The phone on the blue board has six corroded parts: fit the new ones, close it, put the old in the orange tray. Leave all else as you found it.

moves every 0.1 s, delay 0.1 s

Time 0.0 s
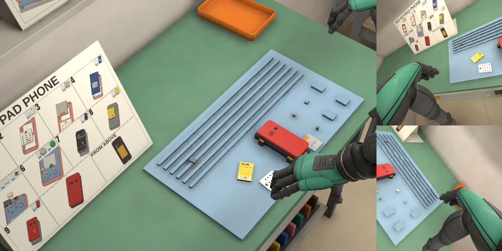C551 R601745516500600501404500530096t515488623i521606624m504606625r487607622l472604602e707703529 L557747403499600500596501471096t515512623i521394624m504394625r487393622l472396602e592733318

hold
R501496500 L501496500
R501488500e501494501 L501488500e501502506
R501479500500500501500e501486502 L501479500500500501500e503499509
R501472499e501478501 L501472500e505493510
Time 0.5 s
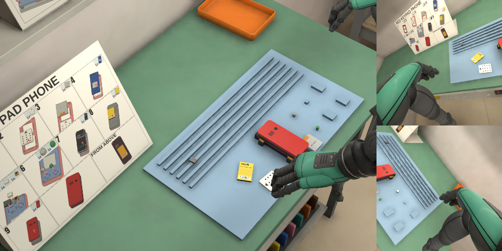C551 R601741516500600501404500530096t515488623i521606624m504606625r487607622l472604602e707701530 L557742403499600500596501471096t515512623i521394624m504394625r487393622l472396602e592733320

R502473499e500474500 L501472499e504490510
R500473500e499471499 L500473500e503490510
R498477501e500469498 L499478500e504491509
R498485500500500499500e500470498 L498486501500500499500e506493507
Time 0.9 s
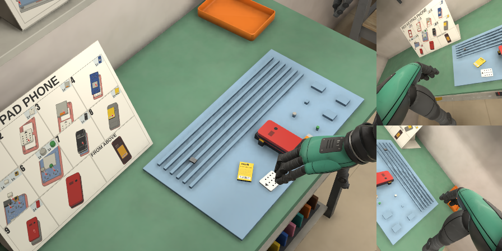C551 R601730516499600501404499530096t515488623i521606624m504606625r487607622l472604602e708689529 L558731403499600500596501471096t515512623i521394624m504394625r487393622l472396602e593729324

R499495500e499480499 Le505501506
hold
hold
hold
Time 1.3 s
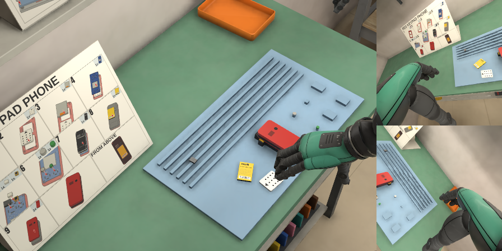C551 R601729516500600501404500530096t515488623i521606624m504606625r487607622l472604602e707684529 L558730403500600500596500471096t515512623i521394624m504394625r487393622l472396602e595729325

hold
hold
hold
R500500497497501501500
R499502493493502502500e501502500
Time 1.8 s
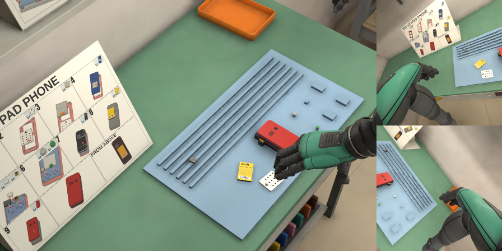C551 R601729516500600500405500530096t515488623i521606624m504606625r487607622l472604602e707685529 L557730403499600500596501471096t515512623i521394624m504394625r487393622l472396602e595729326

R497503488488503503500e502505501 L500500500
R495502483482504503500e501507502
R494503477476506504500e501512503
R492500472471508505500e502513503
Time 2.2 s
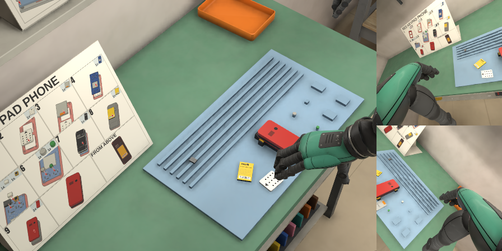C551 R599730509496598481406503534096t515488623i521606624m504606625r487607622l472604602e708688530 L557730403499600500596501471096t515512623i521394624m504394625r487393622l472396602e595729325

R490497468465510505500e501515503
R487492466460511505500e500518504
R485487466454513504500
R483479467450515503500
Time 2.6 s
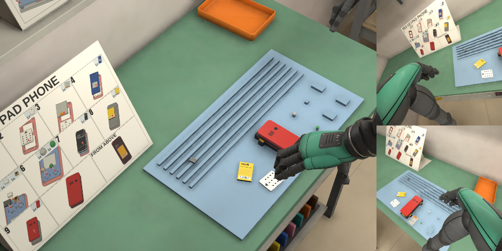C551 R595728495485577438411516542096t515488623i521606624m504606625r487607622l472604602e708694531 L557730403499600500596501471096t515512623i521394624m504394625r487393622l472396602e595729325

R480474471445517501500
R478469477441518498500
R475467486437518495500
R472469495434518491500e488530504
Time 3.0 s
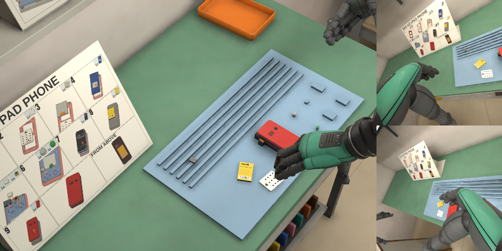C551 R586715482466514407421549536096t515488623i521606624m504606625r487607622l472604602e706703532 L557730403499600500596501471096t515512623i521394624m504394625r487393622l472396602e595729325

R469475504432518488500e484528503
R468483511431518484500e483523502
R467496515432517479500e480521501
R468507516434515476500e481518501
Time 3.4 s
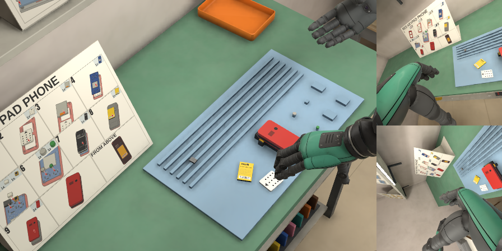C551 R573703486441446440438578491096t515488623i521606624m504606625r487607622l472604602e699714533 L557730403499600500596501471096t515512623i521394624m504394625r487393622l472396602e595729325

R472513515439514476500
R478516513445514475500
R485517509451513475500e487498501
R492518506456512475500
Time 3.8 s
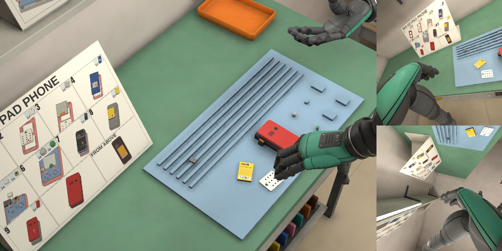C551 R561707493415447502457566438096t515488623i521606624m504606625r487607622l472604602e692716533 L557730403499600500596501471096t515512623i521394624m504394625r487393622l472396602e595729325

R498524501459510474500
R502526497462510473500e492491501
R507531492464510471500e492490501
R512533488466510470500e493489501
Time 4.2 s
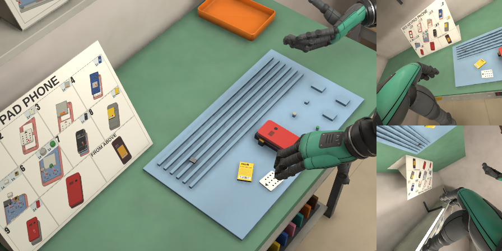C551 R559719495406491534466538414096t515488623i521606624m504606625r487607622l472604602e688714534 L557730403499600500596501471096t515512623i521394624m504394625r487393622l472396602e595729325

R518535485467510469500e493491500
R523535484468511468500e494491500
R527535484469512467500e497493501
R530533485470513467500e497494500
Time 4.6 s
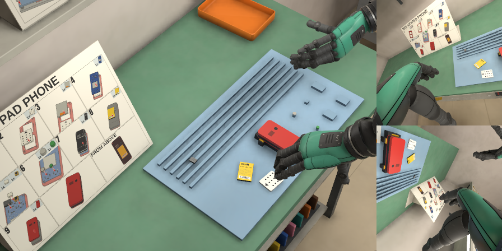C551 R567735489420547538464512408096t515488623i521606624m504606625r487607622l472604602e687710534 L557730403499600500596501471096t515512623i521394624m504394625r487393622l472396602e595729325

R532530485472514467500e497496500
R532524485475514469500e497495500
R532519485477514471500e498495500
R530513486480513473500e498496500
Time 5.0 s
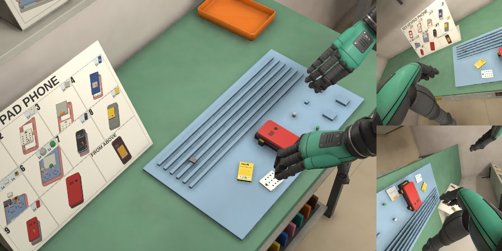C551 R581748483456587524449497414096t515488623i521606624m504606625r487607622l472604602e686708534 L557730403499600500596501471096t515512623i521394624m504394625r487393622l472396602e595729325

R527509487483511476500e499498500
R523505488487509480500e496497499
R519503489490507483500e497497500
R516502491492505487500e499498500
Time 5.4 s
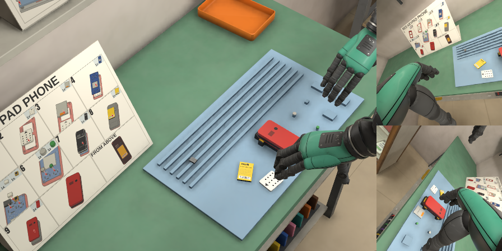C551 R592752477488599507436498423096t515488623i521606624m504606625r487607622l472604602e685707534 L557730403499600500596501471096t515512623i521394624m504394625r487393622l472396602e595729325

R511501494494503490500
R506499497497502494500
hold
hold
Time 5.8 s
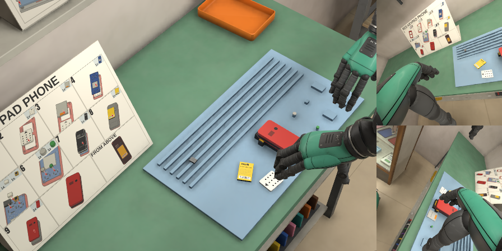C551 R597753475500600500433500426096t515488623i521606624m504606625r487607622l472604602e685707534 L557730403499600500596501471096t515512623i521394624m504394625r487393622l472396602e595729325

hold
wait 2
B503501496
B509504489
B517507481
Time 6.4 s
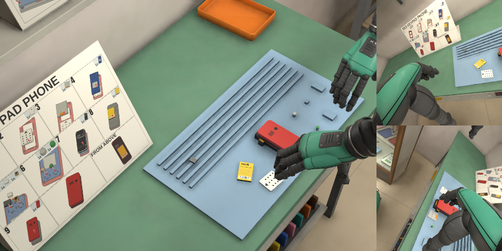C551 R597753475500600500432500426096t515488623i521606624m504606625r487607622l472604602e685707534 L557730404499600500595501470096t515512623i521394624m504394625r487393622l472396602e592729326

B524509474
B530510467
B535512460
R500500501 B538514456
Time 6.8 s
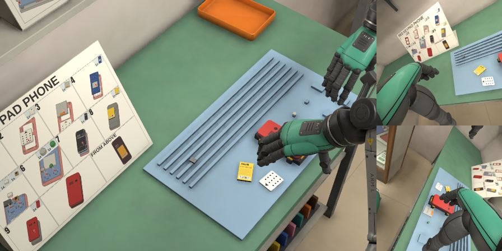C551 R591753481500600501427501432096t515488623i521606624m504606625r487607622l472604602e684707533 L546730413499600500593501463096t515512623i521394624m504394625r487393622l472396602e574729334

B541515453
B543515451
B544515450
B543515451
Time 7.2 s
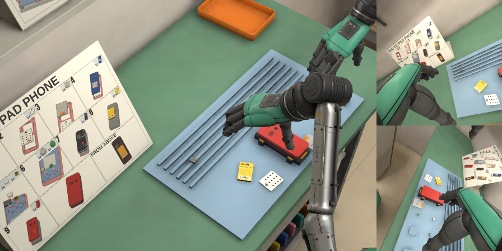C551 R585753492500600501418501442096t515488623i521606624m504606625r487607622l472604602e684707531 L531730430499600500587501451096t515512623i521394624m504394625r487393622l472396602e547729349

B540514454
B536513459
B531511464
B526509471
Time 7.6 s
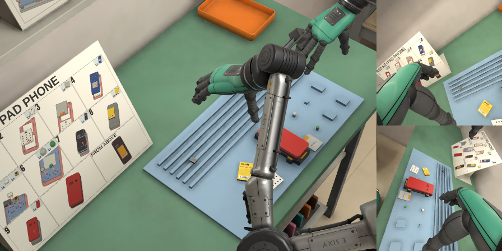C551 R579753503501600500412501453096t515488623i521606624m504606625r487607622l472604602e683707529 L518731448500600500580500441096t515512623i521394624m504394625r487393622l472396602e526729365

B520507478
B512505486
hold
hold
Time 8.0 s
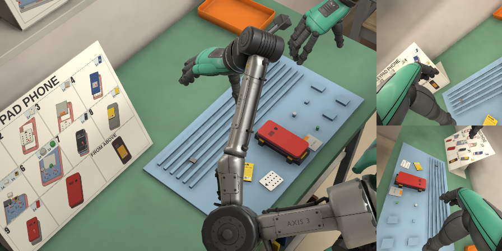C551 R577753509501600500409501458096t515488623i521606624m504606625r487607622l472604602e682707529 L513731458500600500577500436096t515512623i521394624m504394625r487393622l472396602e518729371

R503498498500500501500
hold
hold
hold
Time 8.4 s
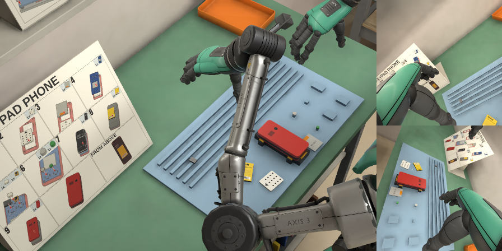C551 R578752508500600500409500458096t515488623i521606624m504606625r487607622l472604602e683707529 L514730457499600500577501436096t515512623i521394624m504394625r487393622l472396602e518729371

Lm500502500
Li498500500m500519499r500511501l500502501
Li496500500m500544485r500542494l502524507
Li495500500m501555462r502563467l506554496
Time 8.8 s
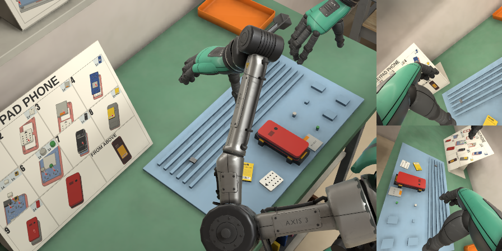C551 R578753508500600500409500458096t515488623i521606624m504606625r487607622l472604602e682707529 L514730457499600500577501436096t515512623i520394624m504406625r488400622l472398603e518729371

Lm502541456r503551448l507561468
Li498500500l504538454
Lm501504487l502511463
Lm501501494l500500484
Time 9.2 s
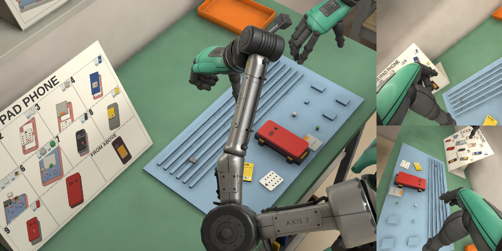C551 R578753508500600500409500458096t515488623i521606624m504606625r487607622l472604602e682707529 L514730457500600500577501436071t515512623i516395624m506456580r490460572l478462569e518729371

Lm500500495r500500495l501499495
Rm500498500 Ll500500498
Ri498500500m500481499r500489501l500498501 Lr500500498
Ri496500500m500456485r500458494l502476507 Lr500499499
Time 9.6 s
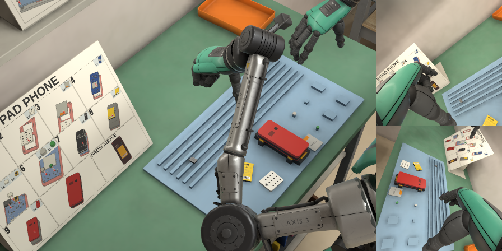C551 R578753508500600500409500458096t515488623i521606624m504605625r487606622l472604602e682707529 L514730457499600500577501436072t515512623i515394624m506456574r490460567l479461560e518729371

Ri495500500m502445462r502437467l506446496
Rm502459456r503449447l507439468
Ri498500500m502482469r502476457l504462454
Rl502489463
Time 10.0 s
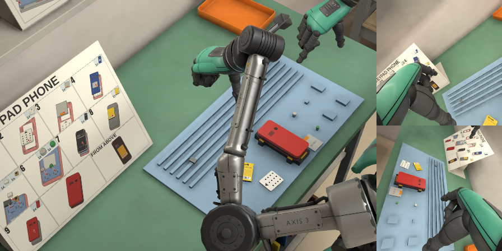C551 R578753508500600500409500458072t515488623i516604624m506546585r490540580l478541587e682707529 L514730457499600500577501436072t515512623i515394624m506456574r490460566l479461560e518729371

Rm500499494r500500496l500500484
Rm500500495r500501495l501501495
Rr500500498l500500498 L502502500500502500500t500494501i500505501
Rr500500498 L506505501500506500500t500489501i500511501
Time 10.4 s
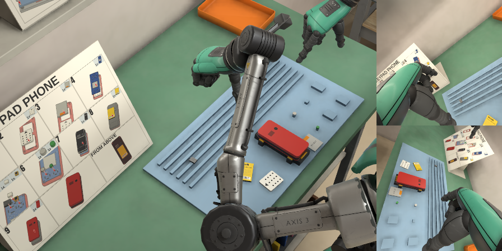C551 R578753508500600500409500458072t515488623i515606624m506544575r490540568l479539560e682707529 L514730457499600500577501436072t515512623i515395624m506456574r490459566l479461560e518729371

Rr500500498 L511511502500511500500t500489501i500511501
Rr500500498 L515516504500516500500t500488500i500512500
Rr500501499 L520522505500521500500t500492501i500508501r500500499l500500499
L524526506500526499500t501476499i501524499m500500497r500500497l501499498
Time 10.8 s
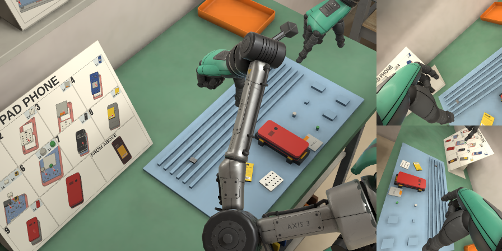C551 R578753508500600500409500458072t515488623i515606624m506544574r490540567l478539560e682707529 L518735458499600500565500424050t515498624i516410625m506456574r490459566l479461560e520732368

L526529506501528499500t500496500i500504500m501500500r500501500l501500500
L527529506501529499500t501483498i501515498m500500499r500500499l500500499
L528529506501530500500t499510500i499489500m500500502r500500501l500500501
L527530507500530500500l500500501
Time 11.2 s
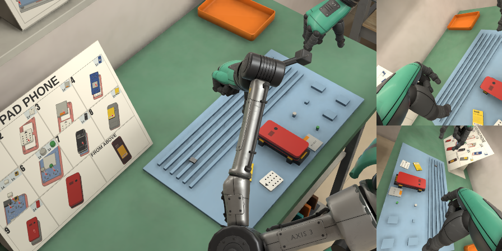C551 R578753508500600500409500458072t515488623i515606624m506544574r490540567l478539560e682707529 L529747461500600500531500405027t516482624i516425625m506456573r490460565l479461559e523737363

L527530507500529499500
L527530507500529499500
L527529506501529499500
L527529506501529500500i500499500
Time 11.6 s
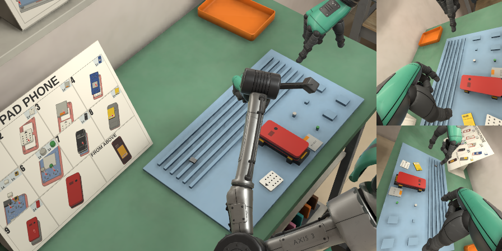C551 R578753508500600500409500458072t515488623i515606624m506544574r490540567l478539560e682707529 L540759464500600500490500400044t515494625i515413625m506456574r490460566l479461560e525742363

L527530506500529500500
L527530507500529500500
L524528506500526500500
L521526505500522500500
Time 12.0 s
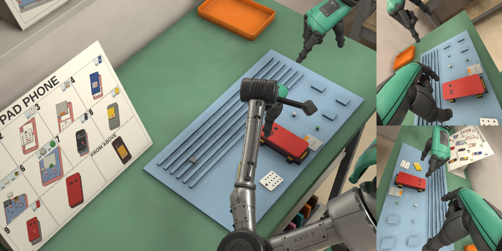C551 R578753508500600500409500458072t515488623i515606624m506544574r490540567l478539560e682707529 L550771467500600500452500412045t515494625i515412625m506456574r490460566l479461560e527747368

L515522504500516500500
L508518502500509499500
L503512500
hold
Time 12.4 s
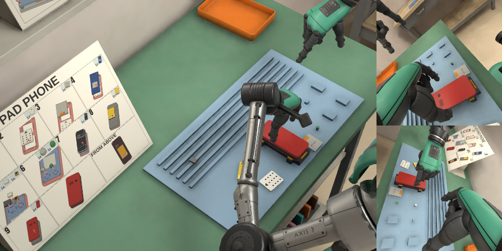C551 R578753508500600500409500458072t515488623i515606624m506544574r490540567l478539560e682707529 L555780468500600499436499423045t515494625i515412625m506456574r490460566l479461560e529750371

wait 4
L499499500
hold
hold
L500500500
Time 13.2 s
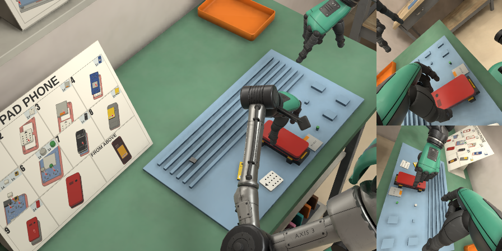C551 R578753508500600500409500458072t515488623i515606624m506544574r490540567l478539560e682707529 L555780468500600499436500423045t515494625i515412625m506456574r490460566l479461560e529750371

L501504500501501501500
L502509500
L502512499
L501512499
L500511499
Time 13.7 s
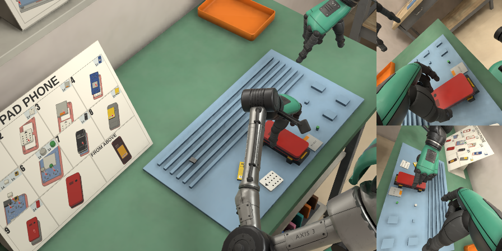C551 R578753508500600500409500458072t515488623i515606624m506544574r490540567l478539560e682707529 L556784468499600500436500423045t515494625i515412625m506456574r490460566l479461560e530751370

L500510500
hold
hold
hold
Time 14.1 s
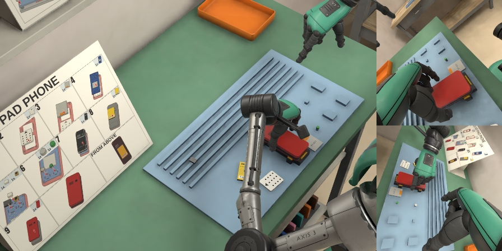C551 R578753508500600500409500458072t515488623i515606624m506544574r490540567l478539560e682707529 L556787468500600500436500424045t515494625i515412625m506456574r490460566l479461560e531751369

Lt500496500i500505500
hold
Li500505500
Lt500497500i500505500
Lt500497500i500505500
